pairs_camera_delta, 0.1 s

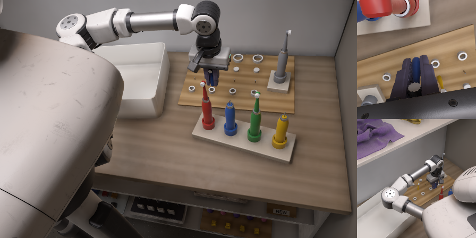R 105 -117 899, 17 60 78, -93 -16 32, 12. Base. Camera 800, -16 -60 -78

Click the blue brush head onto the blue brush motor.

position x=+11 y=+15 z=-34 rotation rx=-0.1 ry=+1.2 rz=+1.6 grip=-12 | base forward=+0 left=+0 turn_left=+0.0
